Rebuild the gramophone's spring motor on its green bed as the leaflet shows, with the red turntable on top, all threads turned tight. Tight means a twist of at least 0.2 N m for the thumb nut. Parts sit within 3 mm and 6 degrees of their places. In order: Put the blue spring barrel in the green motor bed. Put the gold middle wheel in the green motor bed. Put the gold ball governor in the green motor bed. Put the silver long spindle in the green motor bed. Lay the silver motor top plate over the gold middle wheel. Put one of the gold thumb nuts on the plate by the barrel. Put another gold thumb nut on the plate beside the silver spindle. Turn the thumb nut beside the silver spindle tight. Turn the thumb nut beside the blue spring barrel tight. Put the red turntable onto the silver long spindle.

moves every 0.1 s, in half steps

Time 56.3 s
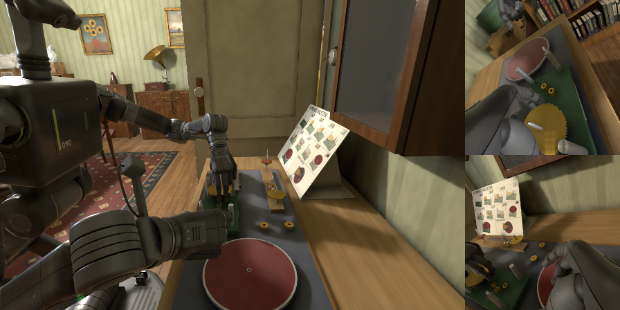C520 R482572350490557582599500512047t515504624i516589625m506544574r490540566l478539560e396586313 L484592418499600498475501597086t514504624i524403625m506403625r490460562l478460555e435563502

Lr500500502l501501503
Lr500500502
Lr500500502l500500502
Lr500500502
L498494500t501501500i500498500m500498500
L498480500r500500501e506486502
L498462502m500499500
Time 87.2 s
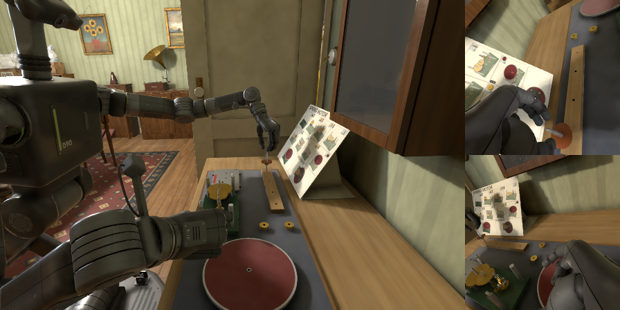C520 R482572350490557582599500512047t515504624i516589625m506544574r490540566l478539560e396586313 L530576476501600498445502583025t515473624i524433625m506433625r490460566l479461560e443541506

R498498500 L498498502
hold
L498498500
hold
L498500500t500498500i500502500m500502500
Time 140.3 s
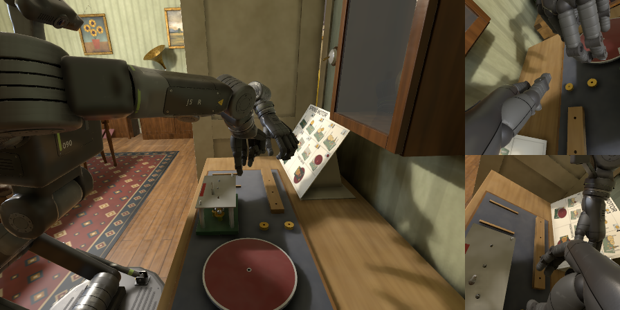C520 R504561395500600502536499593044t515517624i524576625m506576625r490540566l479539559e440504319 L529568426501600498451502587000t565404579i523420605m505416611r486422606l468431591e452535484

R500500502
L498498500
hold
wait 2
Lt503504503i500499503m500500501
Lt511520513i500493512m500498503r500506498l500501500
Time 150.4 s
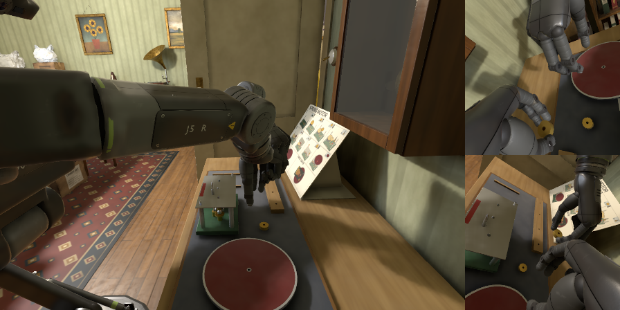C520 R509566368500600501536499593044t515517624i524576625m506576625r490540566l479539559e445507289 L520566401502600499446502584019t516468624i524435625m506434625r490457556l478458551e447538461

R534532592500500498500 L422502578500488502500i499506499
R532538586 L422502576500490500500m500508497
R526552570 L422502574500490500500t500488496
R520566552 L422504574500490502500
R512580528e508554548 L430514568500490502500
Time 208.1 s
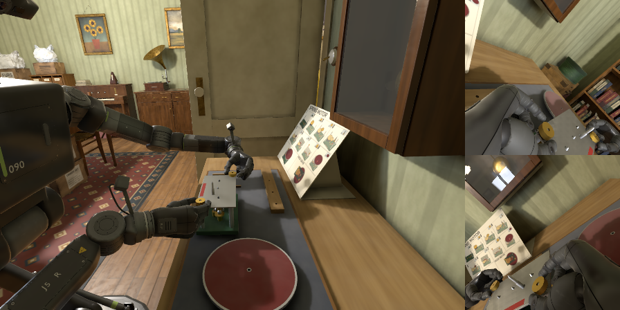C520 R474581383532519593595500467015t515526625i515568625m506543573r490540564l478539558e401588280 L496581427454519413412500547018t515476624i515430625m507456574r490460566l479461560e421565480

Rt502521494i503480494m500500499r500501500l501500500
R498498498500492500500t503533487i505468487m500500497r500500497l501500497
Rt504534485i506468485m500500497r500500497
Rt503534485i505468485m500500497r500500497l501500497
Rm500500497r500500497
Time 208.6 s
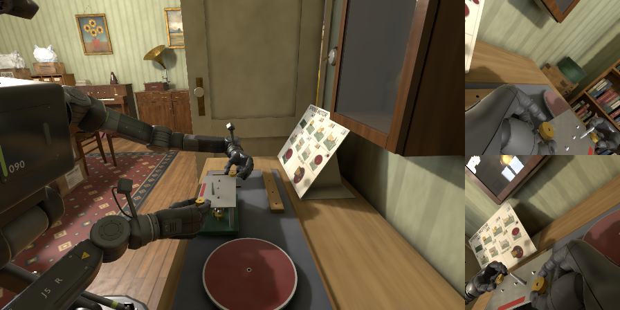C520 R474581384526519595596500474008t515530624i516564625m506543569r490540561l479539555e404584275 L496581427454519413412500547018t515476624i515430625m507456574r490460566l479461560e421565480

Rm500500497l500501498
Rt504533486m500500497r500500497l500500498
hold
R498498496500502500500m500500497r500501498l500501498
R496498498500514500500
R494498500500528500500
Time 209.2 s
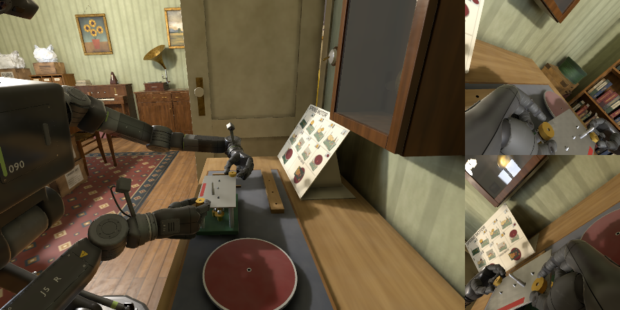C520 R474581383532519593595500468009t516530624i516563625m506543564r490541558l479541552e403585276 L496581427454519413412500547018t515476624i515430625m507456574r490460566l479461560e421565480

R492498500500536500500t504533485m500501499r500501499l500501499
R492498500500534500500
R494498500500524500500
R498498498t504531486m500501499r499501499
Ri506466484
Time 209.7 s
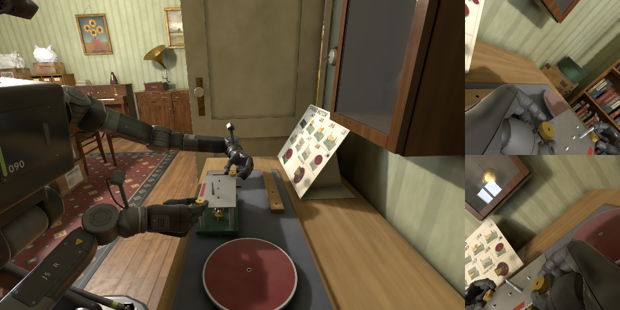C520 R473581384549520585587500450008t515532623i516565625m506544563r490542557l478541551e396594287 L496581427454519413412500547018t515476624i515430625m507456574r490460566l479461560e421565480

hold
hold
R498498498500512500500e494512520
R496498500500524500500
R494498500500532500500
R494498500500532500500
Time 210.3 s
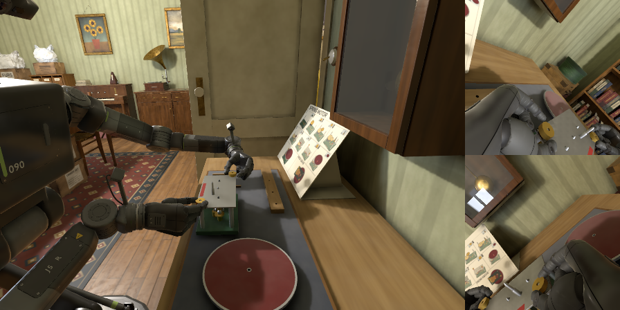C520 R473581383559520578580500440008t514531623i515565625m506545563r490542556l478541551e393598294 L496581427454519413412500547018t515476624i515430625m507456574r490460566l479461560e421565480

R496500502500532498500e480522564
R496500502502530498500t507530487i507466483r500501499
R498498500502520500500
R500498498500510500500
hold
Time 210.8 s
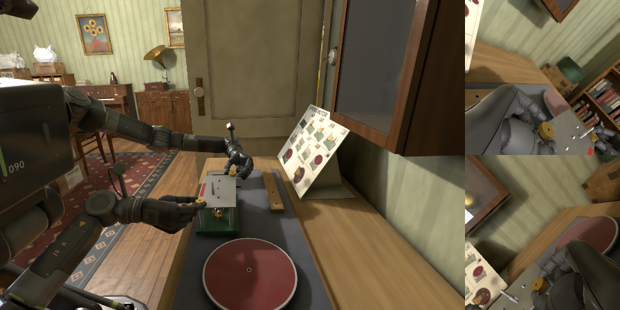C520 R473581383573519566567500426008t515531623i515564625m506545563r490543556l478541551e389601305 L496581427454519413412500547018t515476624i515430625m507456574r490460566l479461560e421565480

hold
hold
R504498504502508500500t506537482i508463480
R504498506502518500500t506539481i508461478
R504498508500524500500t506539480
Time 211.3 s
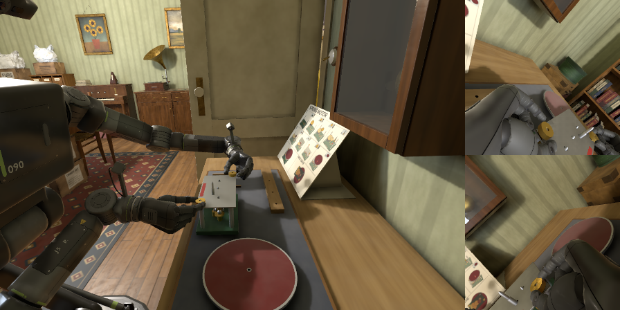C520 R472581383575519563564500423008t515531623i515563625m506545563r490543556l478541551e388602309 L496581427454519413412500547018t515476624i515430625m507456574r490460566l479461560e421565480

R506498508500524500500
R508500508500524500500i508460477e502500552
R510500508500522500500e506498550
R510500506500516500500t508536482
R512500504
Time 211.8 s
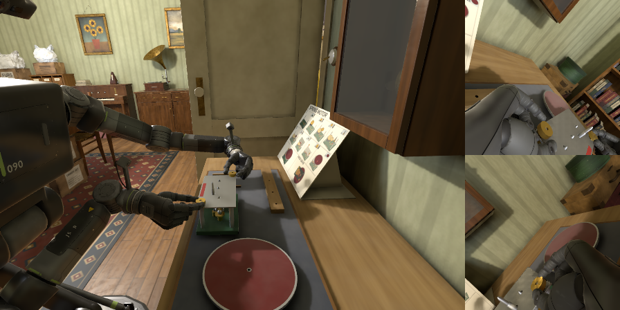C520 R472581384586520548548500413007t514534622i515565625m506545563r490543556l478541551e387603320 L496581427454519413412500547018t515476624i515430625m507456574r490460566l479461560e421565480

Rt508534483i509457475
hold
hold
R510500500t504518494i504476491 L500500500502490500500
R508500498500498498500t500501500i501500500 L498500500502478500500
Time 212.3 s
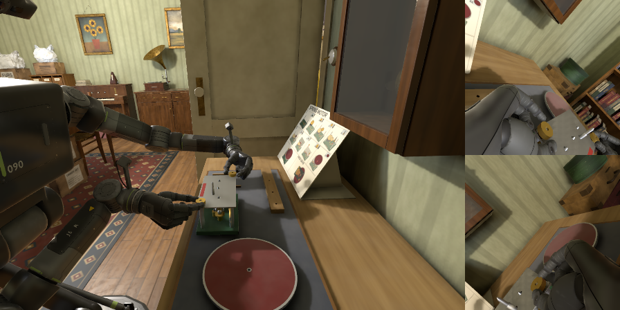C520 R472581384586520546547500412008t514533622i515565625m506545563r490543556l478541551e386603320 L496581427458520412410500543018t515476624i515430625m507456574r490460566l479461560e419565481

R508500496500482498500t500499500i500501500 L496500502500472500500t500496499i501505499r500499499l500500499
R510500494500466500500i500502500 L496498500498472500500t499500500i500501500r500499500l499500500
R512500492500456500500t500499500i500502500e524488408 L496498498500472500500t500496499i501505499r500500499l500500499
R510498492500452500500i500501500e532480400 L494498498500472500500t500502501i500498501r500500501l500500501
R508498492500452500500t500501499i500501500e534472400 L494498500500474500500t500497500i500503500r499500500l501500500
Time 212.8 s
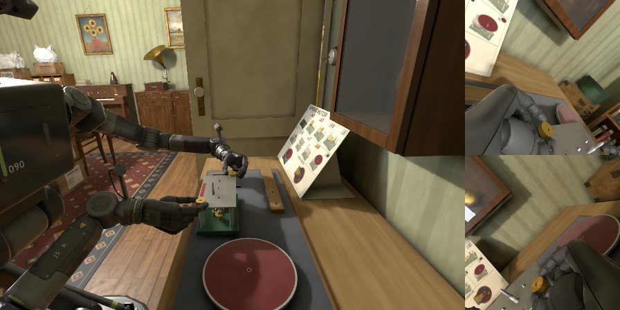C520 R473581383568519571572500431013t514528623i515569625m506545563r490543556l478541551e390601304 L496581427480519404402500520015t515474624i516432625m507456574r490460566l479461560e406567489

R508498494500452500500t500502499i500499500e536464402 L494498500500474500500t500503501i499498501r500500501
R506498494500450500500t500503499e540454404 L494498500500472500500t500501500i499499500
R506496494500450500500t500504499 L494500498500472500500t500501500
R506496494500450500500 L494498498500472500500e464490520
R506496494500454500500t501496502i500498500m500499512r500497510l501498508 L494496498500474500500t500497500i500504500
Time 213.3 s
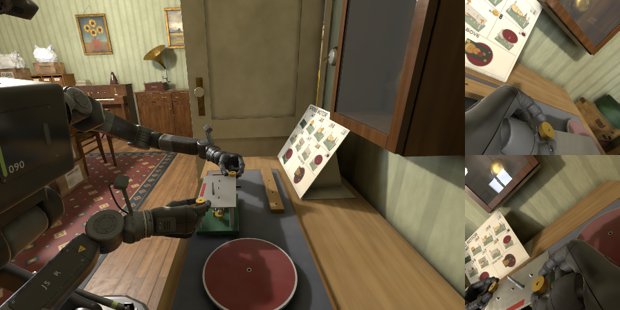C520 R474581384534520592594500465013t514528622i516568625m506545563r490543556l478541551e399590282 L495581427504520402400500496016t515475624i515431626m507456574r490460566l479461559e396567495

R502498492500470500500t501495502i500496500 L496498498500484500500t500496500i500506500
R500498494i500496500 Lt500496500i500506500
Ri500495500 Lt500496500i500501499
R498496500500498500500t500506499i500495498m499500500 Lt501485496i503517495m500500499r500500498l500500499
Rt502521495i503482494m500500497r500501498l500500499 Lt503469488i506532486m500500497r500500497l500500498
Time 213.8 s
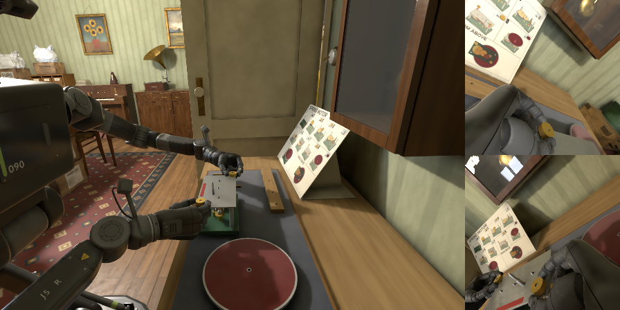C520 R474581383526520595596500473013t515526624i515564625m506544574r490540566l479539559e403585276 L495581427508520402400500492010t515471624i515436625m507456573r490460565l479461559e393566496

Rt504535487i506469485r500500497l500500497 Lt505457478i509542476l500500497
Rt505541480i508460477m500500497 Lm500500497r500500497
R496498498502502500500m500500497r500500497 L498496498500502500500t505457477i509541476m500500497r500500497l501499497
R494498498500514500500t506540480i509459476m500500497r500500497l501501498e488518518 L500498500500512500500m500500497
R494498500500526500500m500500497l501501498 L504498498500524500500m500500497r500500497l501499498
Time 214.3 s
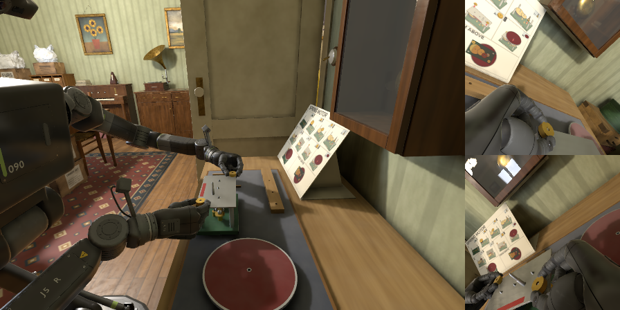C520 R474581383531520593595500468008t515531623i515564625m506544569r490540561l479540555e402586277 L495581427504519402400500496009t516470624i515437625m507456568r491460561l479460555e394566495

R494498500500534500500m500500497r500500497l501501498 L506498498500532500500t505458478m500500497l500500498
R492498498500538498500i509457475m500500497l500500498 L504498498500534500500m500500497r499500497l500500498
R492498498500538498500e464544568 L504498494500534500500
R494498498502538500500t505537482m500500497r500501498l500500498e468538570 L504498494500534500500m500500497r500499498l500499498
R494498498502538500500 L504498492502536500500
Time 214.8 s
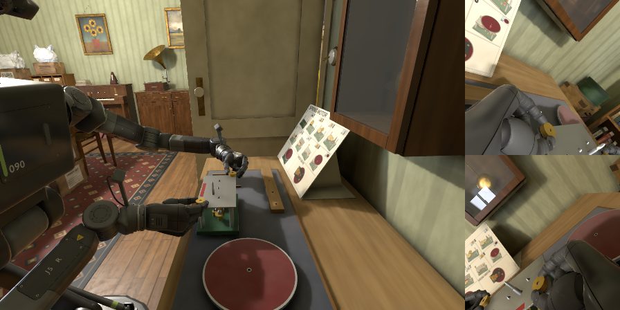C520 R473581384557519580581500441008t514532623i515565625m506544565r490541558l479540553e394596292 L496581428477519405403500524008t516470624i515438625m507456564r490460558l479459552e406567489

R496498500500538500500 L504498492502536500500
R496498502500538500500m500501498r500501499l500501499 L502498490500536500500m500499499r499499499l500499499
R498500502500536500500e482518574 L502498490500534500500
R498500500500524500500 L498496484500524500500t505464481i508538479r499499499
Rt507536482i509456474r500501499 Lt505475488i507531484r500498499
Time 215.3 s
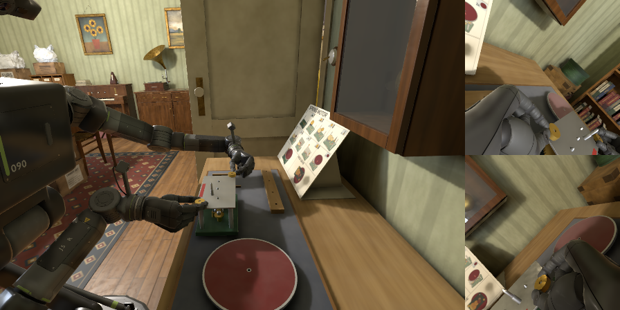C520 R474582384576520562563500423007t514533623i515563625m506545563r490542557l478541551e388602309 L498581430455519413411500546000t514458620i517446623m507455563r490458556l478458551e421565481

Lt504484492i504522489m500500501r500499500l500500501
Lt503488495i503517492m500500502r500500501
Lt503493498i502512495m500501503r500501502l501501502
Ri509459476r499501499 Lt501499500i500507498m500501503r500501502l501501502
Lt500504501i498501499m499501503r500501503l501501502
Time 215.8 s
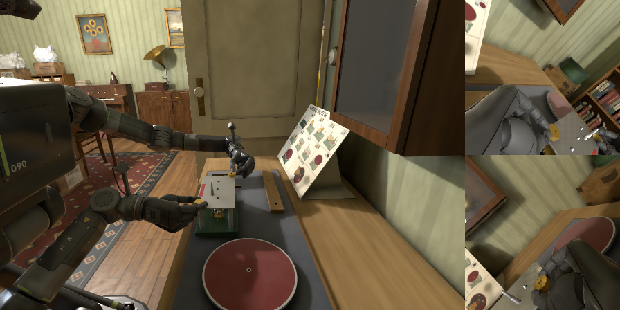C520 R474582384576520562563500422007t515532623i515563624m506545562r490543556l478541551e388602309 L498581430455519413411500546000t514459621i517446623m507456566r490459558l479459553e421564481

Lt502506502i500498500m499500503r500500503l500501503
R496498496t503523491i505473489 L492496486500504498500t502506502m500500503r500500503
R494498494t501504499i501495499 L500492500502506496500m500500503l500501502
R494498490500496500500t500499500i500501500 L508476512504510490500
R496498490500486500500i500502500 L510444514512518478500t501500500i500502500r500500501
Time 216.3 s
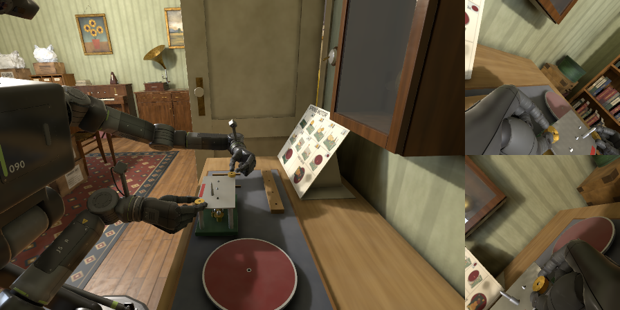C520 R473581383575520563565500424012t515529624i515565625m507545562r490543556l478541551e388602308 L498579431452523416414503550000t515465622i517444623m506456570r490459562l478461556e424563479

R498498492500476500500t500502499i500499499 L504424504518526466500t501498500i500503500
R500496492500470500500t500502499i500499500 L498422490520530460500t499504502i498493502m500500504r500501504l501500504
R502496492500470500500t500500499i500502500 L488440474520530460500t500496500i500501500m500500503r500501503l501500503e526458500
R502496492500470500500e526474434 L478458458520530462500t500504502i499494502m500500503r500501503l500500502
R502496494500470498500e530470434 L468474446520530462500t500503501l500500501
